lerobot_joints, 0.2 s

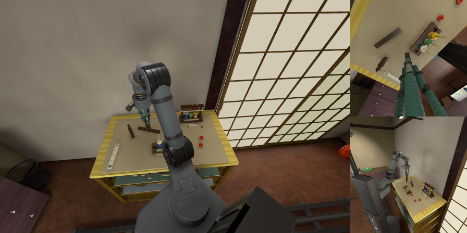R joints 26 -18 23 100 -18 66 17, 560 -118 263, 1 0 -100, -69 -73 -1, 23. Torso joints 828. Base. Camera 2 116 865, 54 -46 -70, -65 -76 0
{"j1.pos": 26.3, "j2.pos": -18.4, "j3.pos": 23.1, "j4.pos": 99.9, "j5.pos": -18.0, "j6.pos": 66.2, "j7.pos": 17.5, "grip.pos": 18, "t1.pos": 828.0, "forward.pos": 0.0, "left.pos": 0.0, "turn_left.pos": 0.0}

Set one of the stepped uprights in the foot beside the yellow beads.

{"j1.pos": 30.9, "j2.pos": -19.8, "j3.pos": 17.4, "j4.pos": 104.6, "j5.pos": -18.8, "j6.pos": 68.3, "j7.pos": 4.6, "grip.pos": 0, "t1.pos": 828.0, "forward.pos": 0.0, "left.pos": -0.1, "turn_left.pos": 0.0}
